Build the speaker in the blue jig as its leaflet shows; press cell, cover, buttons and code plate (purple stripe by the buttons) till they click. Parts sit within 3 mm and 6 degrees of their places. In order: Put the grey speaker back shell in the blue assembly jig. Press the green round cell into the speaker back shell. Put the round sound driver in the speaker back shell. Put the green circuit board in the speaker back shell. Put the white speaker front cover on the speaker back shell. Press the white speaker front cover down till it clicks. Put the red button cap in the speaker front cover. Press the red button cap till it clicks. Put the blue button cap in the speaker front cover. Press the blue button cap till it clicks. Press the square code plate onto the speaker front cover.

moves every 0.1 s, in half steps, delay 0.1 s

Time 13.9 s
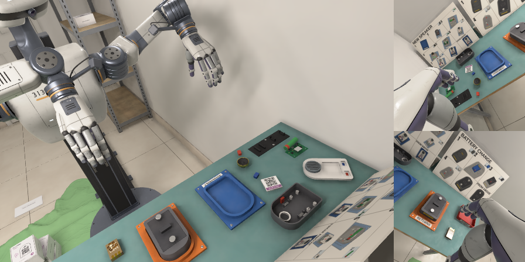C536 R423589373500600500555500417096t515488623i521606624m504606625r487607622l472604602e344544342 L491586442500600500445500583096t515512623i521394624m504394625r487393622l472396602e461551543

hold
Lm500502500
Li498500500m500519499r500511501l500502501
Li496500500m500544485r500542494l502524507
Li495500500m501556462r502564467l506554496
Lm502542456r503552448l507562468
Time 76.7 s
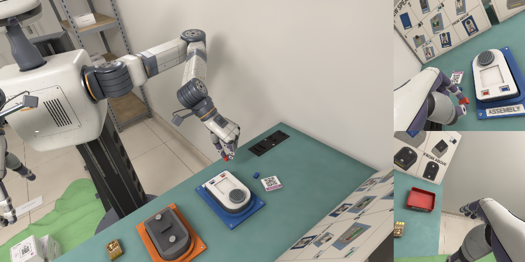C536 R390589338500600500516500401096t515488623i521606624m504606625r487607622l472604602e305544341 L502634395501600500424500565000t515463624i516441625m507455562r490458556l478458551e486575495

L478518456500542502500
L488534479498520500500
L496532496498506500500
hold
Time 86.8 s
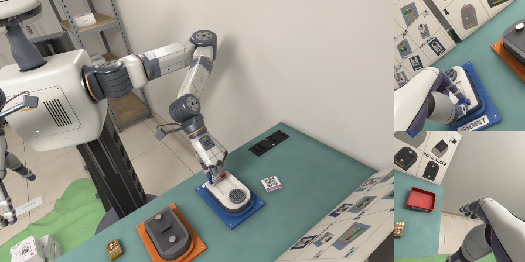C536 R390589338500600500516500401096t515488623i521606624m504606625r487607622l472604602e305544341 L489639381499600500441499581000t515463624i516442625m507455563r490458556l478458551e495574481

hold
L500502500
L500504498
L500506498500502500500
L500506500
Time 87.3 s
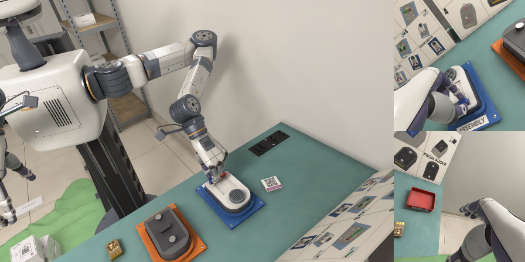C536 R390589338500600500516500401096t515488623i521606624m504606625r487607622l472604602e305544341 L489640381499600500441500581000t515463624i516442625m507455563r490458556l478458551e496574481

L500506500
L500508500
hold
L500504500
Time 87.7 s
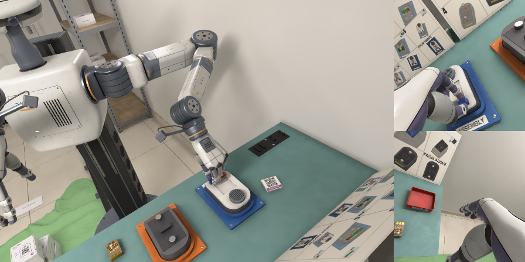C536 R390589338500600500516500401096t515488623i521606624m504606625r487607622l472604602e305544341 L489641381499600500442500582000t515463624i516442625m507455563r490458556l478458551e496574481

hold
hold
L500502500t501491497i501508497
Lt500498499i500502499
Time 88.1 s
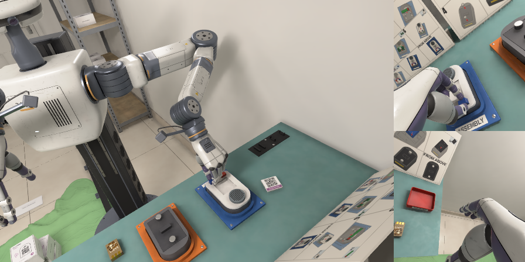C536 R390589338500600500516500401096t515488623i521606624m504606625r487607622l472604602e305544341 L489641381499600499442500582000t515464624i516442625m507455563r490458556l478458551e496574481

L500500500t500502500i500499500
Lt500504500i500496500
hold
L500494500
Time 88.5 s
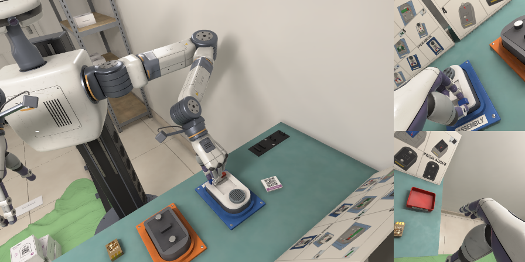C536 R390589338500600500516500401096t515488623i521606624m504606625r487607622l472604602e305544341 L489641381499600500442500582003t515466624i516440625m507455563r490458556l478458551e496574481

L500480500t500503500m500500502r500500503l500502503
L498470502m500501507r500501504l500501503
L491478515500500498500i499499500m500500506r500503504l501502506
L485494529i499499501m500500503r500500504l501500504
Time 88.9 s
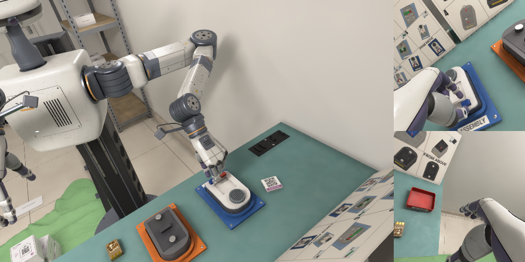C536 R390589338500600500516500401096t515488623i521606624m504606625r487607622l472604602e305544341 L489638381499600500442500582008t515469624i516437625m507456565r490458558l478459553e495574482

L488502523500500498500m500501504r500500504l500500503
Lr500500504l500500502
Lm499500505r500501503
Lm499500502r500500502
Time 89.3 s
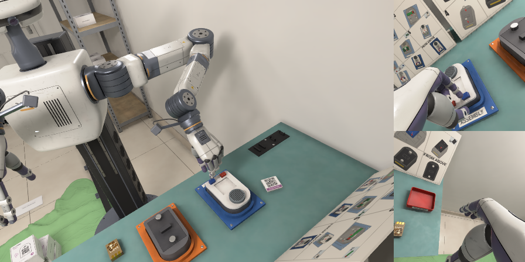C536 R390589338500600500516500401096t515488623i521606624m504606625r487607622l472604602e305544341 L487637385500600500442500581008t515470624i515436626m507457571r490459563l478460557e493573485

Lm500499502r500500502l500500501
L500504502
L500510500
L500516500l501501501
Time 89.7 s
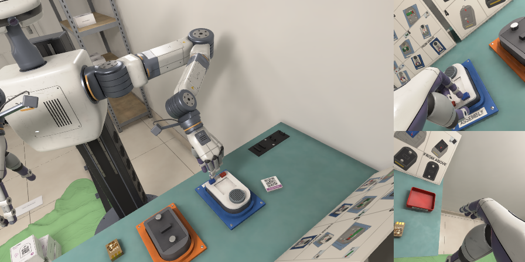C536 R390589338500600500516500401096t515488623i521606624m504606625r487607622l472604602e305544341 L487638385500600500442500582009t515470624i515436626m507456574r490460566l478460559e493573485

L500516500
L500514500e502506496
L500518502i500499500e502506496
L502518502i500498500e504504496
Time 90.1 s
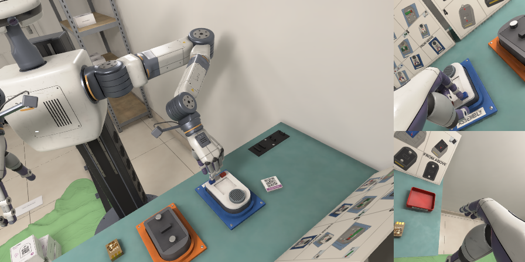C536 R390589338500600500516500401096t515488623i521606624m504606625r487607622l472604602e305544341 L487639385500600499442501582008t515470624i515437625m507456574r490460566l479461560e493573485

Le502500496
L500510502
L500498502i499496501
L500492502
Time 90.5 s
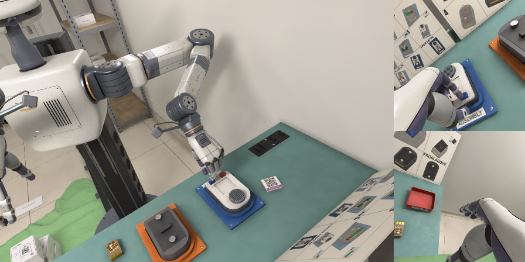C536 R390589338500600500516500401096t515488623i521606624m504606625r487607622l472604602e305544341 L487640385501600498442502582008t515470624i515437624m507456574r490460566l479461560e493574485

hold
Li500500501
Li500501500
hold
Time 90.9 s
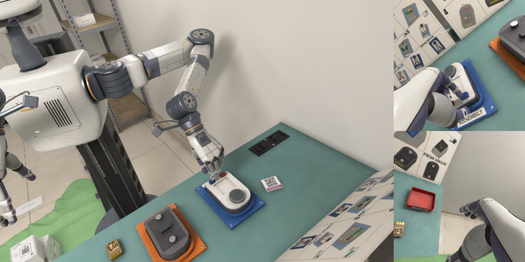C536 R390589338500600500516500401096t515488623i521606624m504606625r487607622l472604602e305544341 L487639385500600500442500582010t515470624i515434626m507456574r490460566l479461560e493574485

L504496500500498500500t500507500i500496499
L518482500500488500500t500518501i500483500
L538468498500474500500t500518500i500483500
L565474494500454500500e512510481
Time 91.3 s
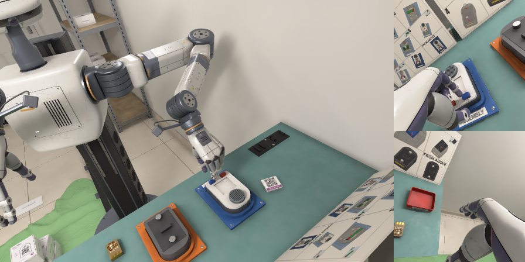C536 R390589338500600500516500401096t515488623i521606624m504606625r487607622l472604602e305544341 L488637385500600500440500580018t515476624i515430625m507456574r490460566l479461560e493574485

L587490494500438500500e520512464
L599500493502430500500e527510452
L601502493502430500500
L601502493500430498500
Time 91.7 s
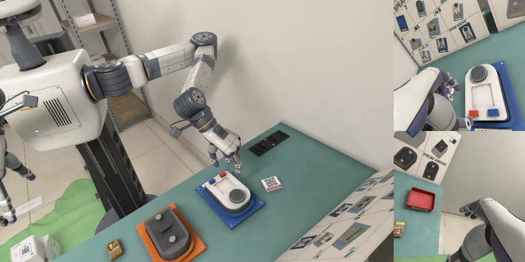C536 R390589338500600500516500401096t515488623i521606624m504606625r487607622l472604602e305543341 L504634384499600500414500550037t515489624i515418625m507456574r490460566l479461560e497575479

L599502493500430498500
L601504493502430498500
L595512495502434498500
L567540496500452498500
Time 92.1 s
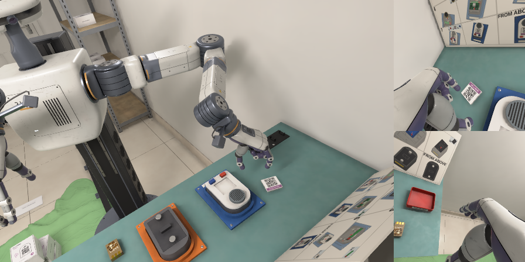C536 R390589338500600500516500401096t515488623i521606624m504606625r487607622l472604602e305543341 L525634383499600500400499503037t515489624i515418625m507456574r490460566l479461560e502575467

L534566499500476498500
L512568501500492498500
L502552500
L500528500500500500500
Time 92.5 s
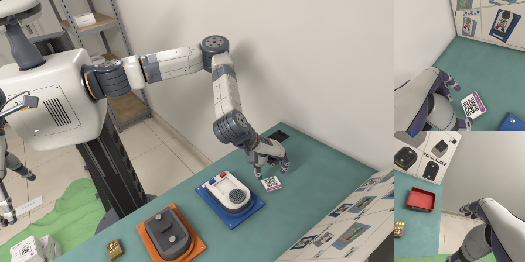C536 R390589338500600500516500401096t515488623i521606624m504606625r487607622l472604602e305543341 L534645383500600500402500481037t515489624i515418625m507456574r490460566l479461560e505574458

hold
L500502500
hold
hold
L500514498t500494500i500505500
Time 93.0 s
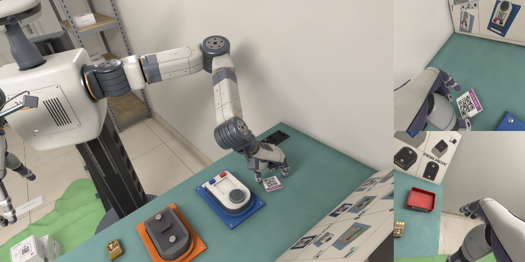C536 R390589338500600500516500401096t515488623i521606624m504606625r487607622l472604602e305543341 L534649382500600500402500481037t515489624i515418625m507456574r490460566l479461560e505574457

L500524498
L500520500i500505500
L500508500t500496500i500505500
Lt500497500i500505500
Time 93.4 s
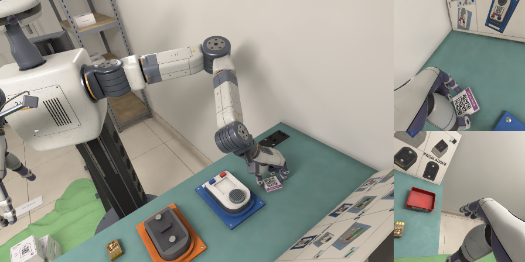C536 R390589338500600500516500401096t515488623i521606624m504606625r487607622l472604602e305543341 L534652382500600500402500481029t515484624i515423625m507456574r490460566l479461560e505574456

Lt500501500i500501500
Lt501495499i501505499m500500499r500500499l500500499
Lt501493499i501506499m500500497r500500497l500500498
Lt501492499i501507499l500500497
Lm500500497r500500497
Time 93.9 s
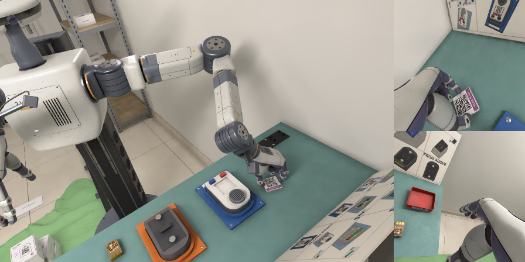C536 R390589338500600500516500401096t515488623i521606624m504606625r487607622l472604602e305543341 L534652382500600500402500481025t515481624i515426625m507456572r490460565l479461558e505574455

Lt500494500i500506499m500500497r500500497l500499498
Lt500494500i500506500m500500497l500499498
Lt500493499i500507499m500500497r500499498
Lt501492499i501508499m500500497r500499498l500499498
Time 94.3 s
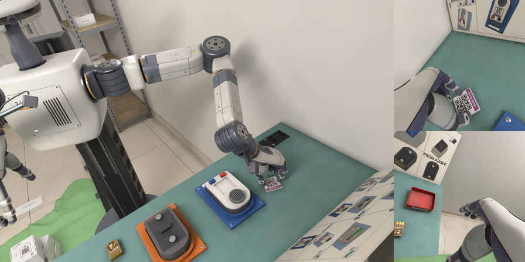C536 R390589338500600500516500401096t515488623i521606624m504606625r487607622l472604602e305543341 L534652382500600500402500481020t515478624i515430625m507456569r490460561l478460555e505574456

Lt500491498i501509498m500500497r500499498l500499498
Lt500490498i501510498m500500497r500499497
Lt501489498i502511498l500499498
Lm500499498r500499498
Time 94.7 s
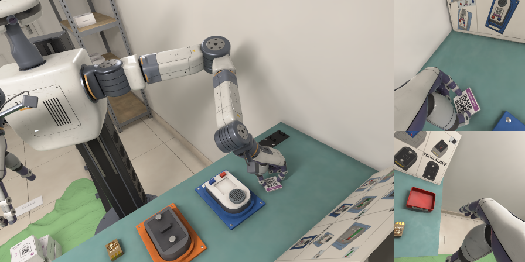C536 R390589338500600500516500401096t515488623i521606624m504606625r487607622l472604602e305543341 L534652382500600500402500481020t515478624i515430625m507456565r490459559l478459553e505574456

hold
L500484500i501511497m500499498r499499498l500500499
L500448500e494504522
L496416500500510500500e491508535
L490404499498524500500
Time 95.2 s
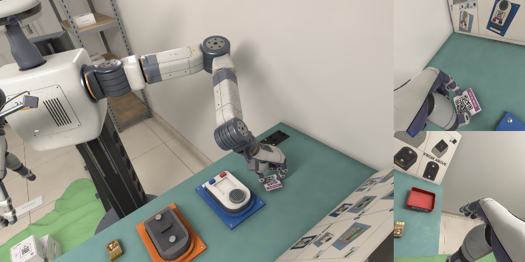C536 R390589338500600500516500401096t515488623i521606624m504606625r487607622l472604602e305543341 L534647382500600500402500481020t516478624i516431625m507455563r490457556l478458551e505574457

L480426498498542502500
L474462496500558502500
L469492493500570502500
L466502495498574502500
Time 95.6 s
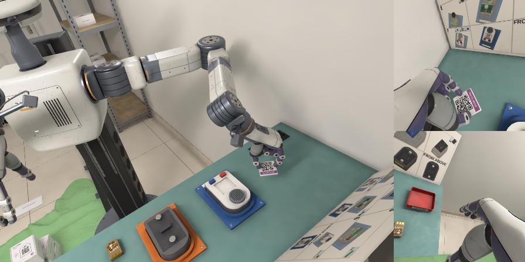C536 R390589338500600500516500401096t515488623i521606624m504606625r487607622l472604602e305543341 L530633382499600499400499508020t516478624i516431625m507455563r489457556l478458551e502575467

L466500495496574502500e475504556
L466500495496574502500e475506552
L466500495496576502500e478502540
L469500493498576502500e483498533
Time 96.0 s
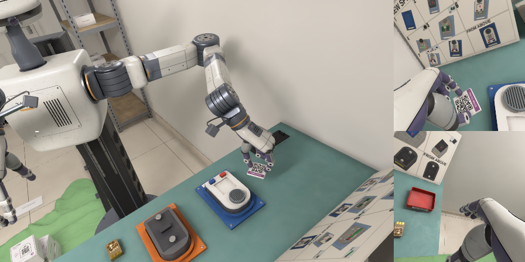C536 R390589338500600500516500401096t515488623i521606624m504606625r487607622l472604602e305544341 L523633380498600499418499557020t516478624i516431625m507455563r489457556l478458551e497576478

L469500493498574502500e488498523
L467500493498574502500e493498515
L466500495498574502500e497500506
L468500495498574504500e505504490
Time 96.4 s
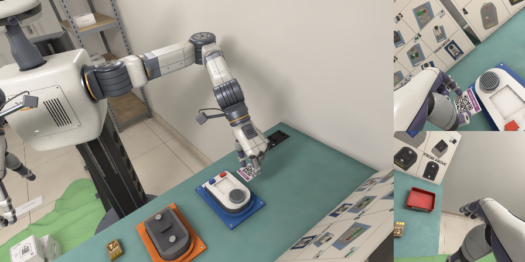C536 R390589338500600500516500401096t515488623i521606624m504606625r487607622l472604602e305543341 L517633379497600500458499591020t516478624i516431625m507455563r489457556l478458551e495575483

L469500493500574504500e510512483
L467502493500574502500
L467500493500576502500
L467502493502576502500
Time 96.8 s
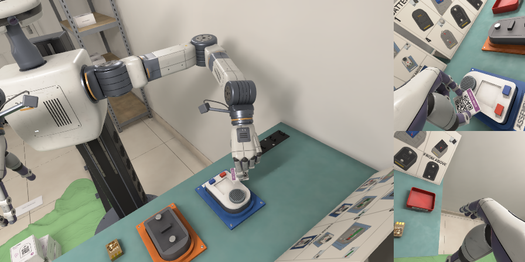C536 R390589338500600500516500401096t515488623i521606624m504606625r487607622l472604602e305543341 L510633378496600501509499600020t516478624i516431625m507455563r489457556l478458551e496577480

L467500493502576502500
L467500493502574502500
L469502493500570502500
L473504493500564502500
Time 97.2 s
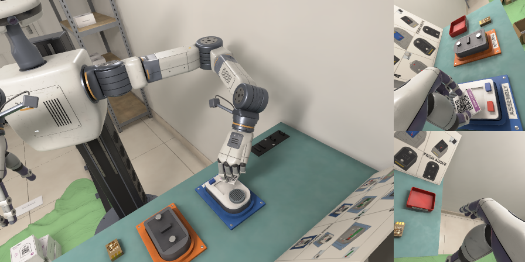C536 R390589338500600500516500401096t515488623i521606624m504606625r487607622l472604602e305543341 L503633377496600504559499581020t516478624i516431625m507455563r489457556l478458551e501577470

L478516496502548502500
L488534499502524502500
L496536502
L500520502500502500500
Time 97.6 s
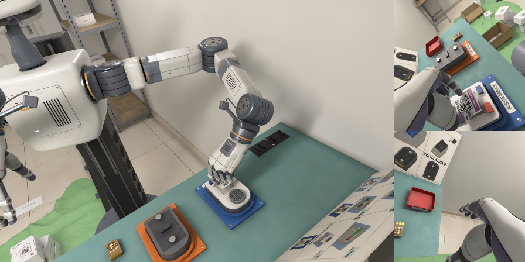C536 R390589338500600500516500401096t515488623i521606624m504606625r487607622l472604602e305543341 L498636376496600506583500556020t516478624i516431625m507455563r489457556l478458551e504576461

hold
hold
L500500498
L500502498504500502500
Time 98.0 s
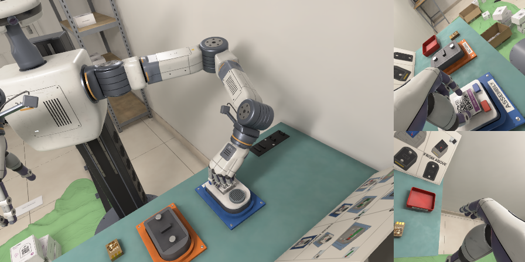C536 R390589338500600500516500401096t515488623i521606624m504606625r487607622l472604602e305543341 L498639376496600506583500555020t516478624i516431625m507455563r489457556l478458551e504575461

L500506496506500503500
L500506496
L500506498502500500500
L500506500
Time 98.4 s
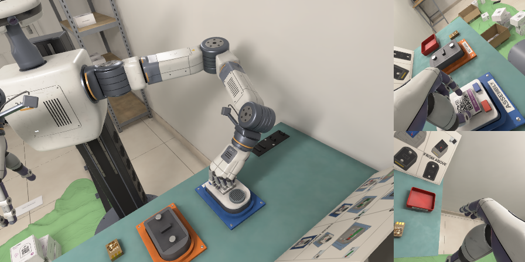C536 R390589338500600500516500401096t515488623i521606624m504606625r487607622l472604602e305543341 L498640375495599509583499555020t516478624i516431625m507455563r489457556l478458551e504575459

L500508500
L500506500
hold
hold
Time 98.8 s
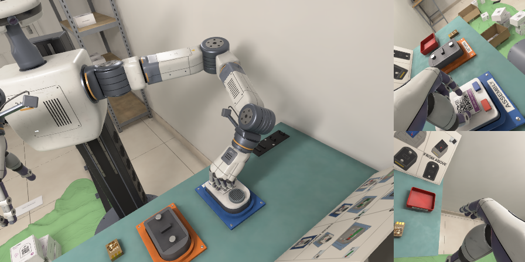C536 R390589338500600500516500401096t515488623i521606624m504606625r487607622l472604602e305543341 L498641376495599509583499555020t516478624i516431625m507455563r489457556l478458551e505575458

L500508500
L500516500
L502522500
L502528502
hold
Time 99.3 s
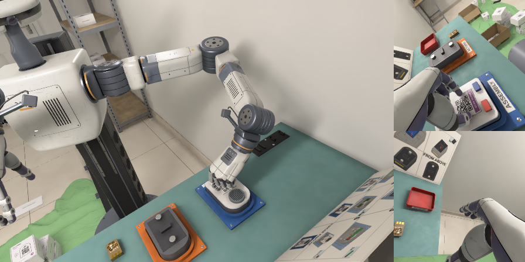C536 R390589338500600500516500401096t515488623i521606624m504606625r487607622l472604602e305543341 L498641375495600509583499555021t516479624i516432624m507455563r489457556l478458551e505575458

L504524502
L504514502
L504504502
L504502502
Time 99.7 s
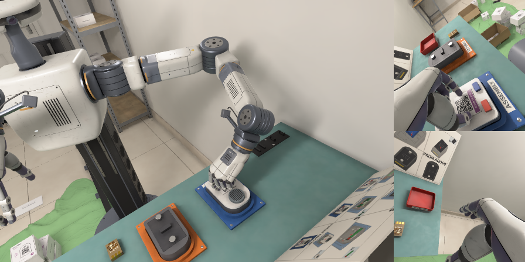C536 R390589338500600500516500401096t515488623i521606624m504606625r487607622l472604602e305543341 L498641375495600509583499555021t516480624i516432624m507455563r489457556l478458551e505575458

hold
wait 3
L502502500t500491498i500508498m500500501
L502500500t500501500i500497501m500501505r500500502l501502502
Lt499513500i499484501m500502510r501502507l501502506
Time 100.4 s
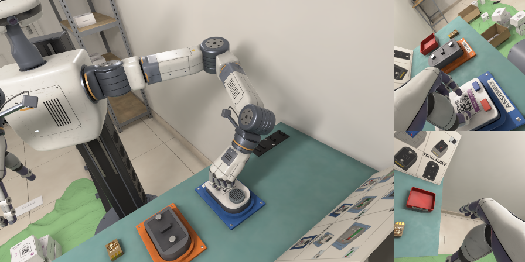C536 R390589338500600500516500401096t515488623i521606624m504606625r487607622l472604602e305543341 L498641376495599509583499555020t516478624i516431625m507455563r489457556l478458551e505575458

Lt499517500i499480500m499500508r501502509l501502507
L500500500t499516500i499479500m499500506
L498494500t500508500i500491500m500500503r500500504l500500503
L500468502i500498500
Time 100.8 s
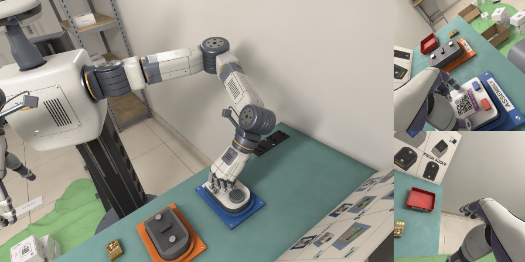C536 R390589338500600500516500401096t515488623i521606624m504606625r487607622l472604602e305543341 L498641376495599509583499555044t514493624i515412625m506456572r490460564l479461558e505575458

L502442504500496500500i500502500e494506518
L508422523500482500500e488512543
L516416544500468500500e477520570
L524418561500456500500
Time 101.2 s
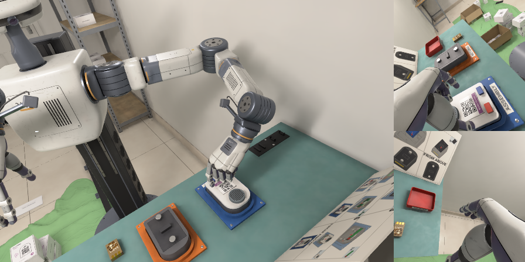C536 R390589337500600500516500401096t515488623i521606624m504606625r487607622l472604602e305544341 L499631377495599509581499559047t515496624i515410625m507456574r490459566l478461559e503576462

L526426565500450500500
L524436561500452500500
L519448550500460502500
L515460538502470502500
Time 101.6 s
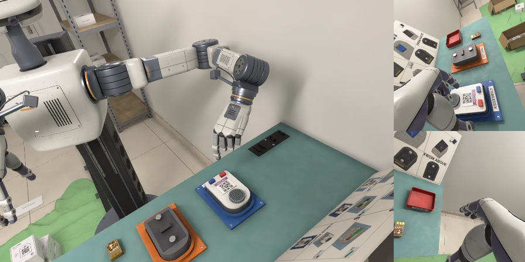C536 R390589338500600500516500401096t515488623i521606624m504606625r487607622l472604602e305544341 L504615390492600506557499582047t515496624i515411625m507456574r490459566l478461559e496580479

L509472527502480500500
L507484515500488500500
L504496504500496500500
L500500500
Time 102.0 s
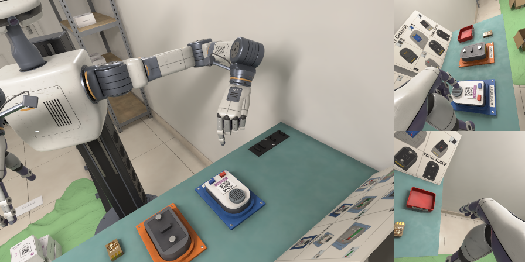C536 R390589338500600500516500401096t515488623i521606624m504606625r487607622l472604602e305544341 L506609396491599505542499591047t515496624i515411625m507456574r490459566l478461559e492581486

hold
hold
hold
hold
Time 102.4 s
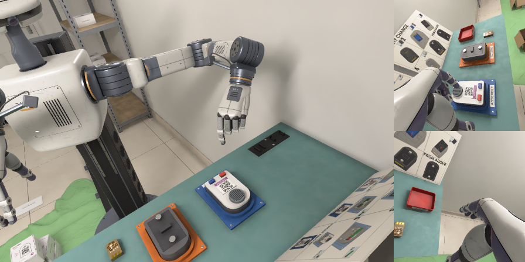C536 R390589338500600500516500401096t515488623i521606624m504606625r487607622l472604602e305544341 L506609396491599505542499591047t515496624i515411625m507456574r490459566l478461559e492581486

hold
hold
hold
hold
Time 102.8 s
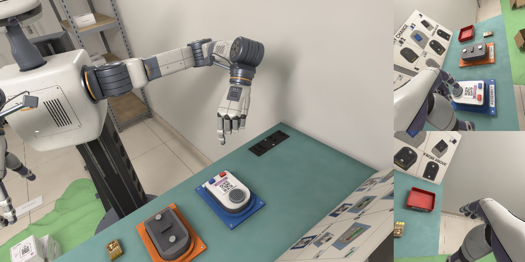C536 R390589338500600500516500401096t515488623i521606624m504606625r487607622l472604602e305544341 L506609396491599505543499591047t515496624i515411625m507456574r490459566l478461559e492581486

hold
hold
hold
hold
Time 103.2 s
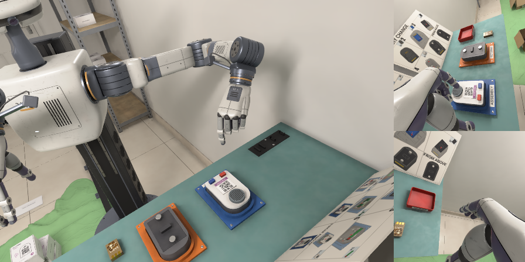C536 R390589338500600500516500401096t515488623i521606624m504606625r487607622l472604602e305544341 L506609396491599505543499591047t515496624i515411625m507456574r490459566l478461559e492581486

done
